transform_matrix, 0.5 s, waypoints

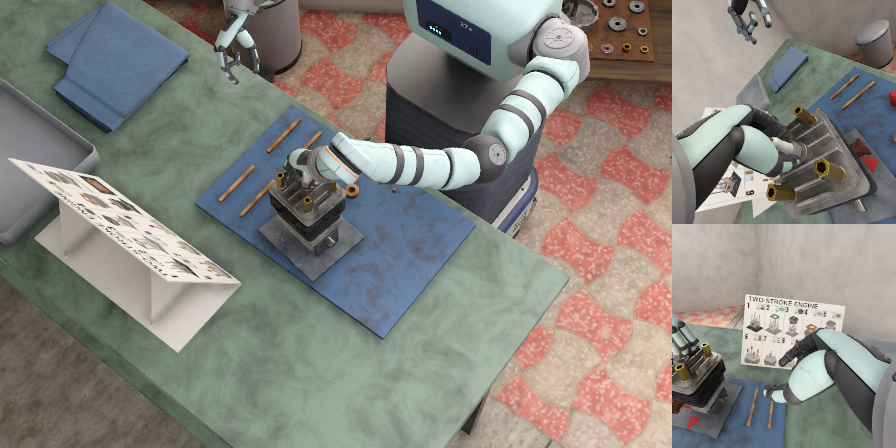R 527 -221 314, 19 59 -79, 95 -31 0, 19, tips 13 17 105, 13 61 106, 5 37 62. L 607 -6 239, 0 -1 -100, -7 100 -1, 14, tips 11 -26 104, 20 -54 105, 5 -53 104. Base. Camera 1277 623 1719, -37 -31 -87, -62 79 -2
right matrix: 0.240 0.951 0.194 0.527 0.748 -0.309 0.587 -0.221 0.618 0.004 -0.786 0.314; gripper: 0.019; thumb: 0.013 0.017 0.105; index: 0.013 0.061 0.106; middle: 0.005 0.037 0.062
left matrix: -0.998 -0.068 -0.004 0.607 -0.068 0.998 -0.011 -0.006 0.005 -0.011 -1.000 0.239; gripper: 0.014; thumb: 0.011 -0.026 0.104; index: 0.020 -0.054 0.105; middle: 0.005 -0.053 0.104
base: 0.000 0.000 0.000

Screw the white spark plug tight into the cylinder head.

right matrix: 0.240 0.951 0.194 0.527 0.748 -0.309 0.587 -0.221 0.619 0.005 -0.786 0.314; gripper: 0.020; thumb: 0.013 0.018 0.105
left matrix: -0.998 -0.069 0.000 0.606 -0.069 0.998 -0.005 -0.006 0.000 -0.005 -1.000 0.240; gripper: 0.018; thumb: 0.011 -0.025 0.104; index: 0.020 -0.056 0.105; middle: 0.005 -0.056 0.105
